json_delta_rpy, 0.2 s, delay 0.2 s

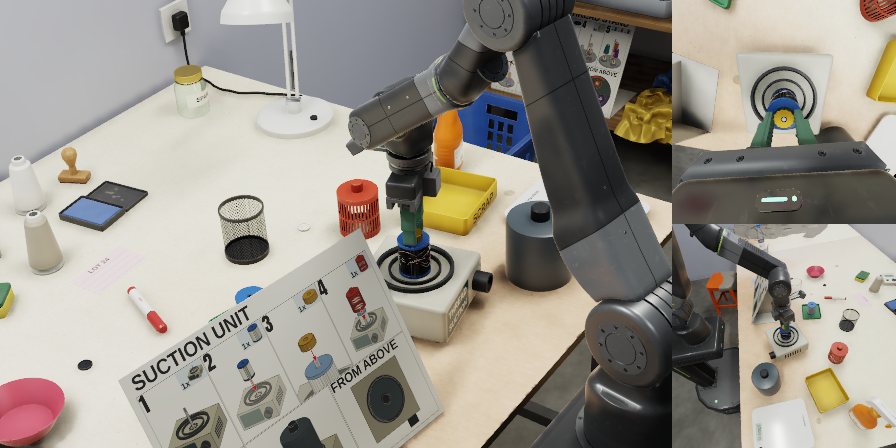R 517 -128 152, 0 0 -100, 34 -94 0, 29. Camera -373 1040 1157, 56 -62 -56, -78 -63 -8

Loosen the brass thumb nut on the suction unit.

{"arm": {"position": {"x": 0.1, "y": -0.4, "z": 1.2}, "rotation": {"roll": 0.0, "pitch": 0.0, "yaw": 21.8}, "grip": 0.00}}
